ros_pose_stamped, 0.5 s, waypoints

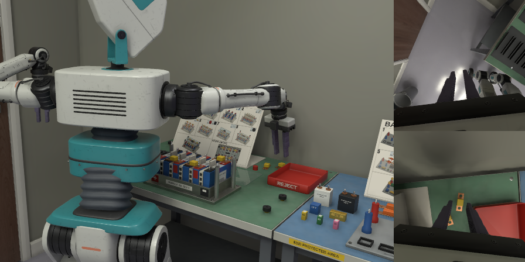R 600 -526 886, 16 -12 -98, -60 -80 0, 40. L 300 431 1028, 0 0 -100, 30 -95 0, 22. Base. Camera -1157 -537 1399, 95 21 -24, 22 -97 3
right_pose: {position: {x: 0.6001, y: -0.5258, z: 0.8863}, orientation: {x: 0.944, y: -0.313, z: 0.097, w: 0.032}}
right_gripper: {position: 0.0399}
left_pose: {position: {x: 0.3001, y: 0.4310, z: 1.0276}, orientation: {x: -0.989, y: -0.151, z: -0.001, w: 0.000}}
left_gripper: {position: 0.0221}
base: {forward: 0.0000, left: 0.0000, turn_left: 0.000}

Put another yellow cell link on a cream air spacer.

right_pose: {position: {x: 0.6033, y: -0.5322, z: 0.8381}, orientation: {x: 0.947, y: -0.303, z: 0.099, w: 0.035}}
left_pose: {position: {x: 0.2998, y: 0.4309, z: 1.0272}, orientation: {x: -0.989, y: -0.151, z: -0.001, w: 0.000}}
base: {forward: -0.0001, left: 0.0000, turn_left: 0.000}
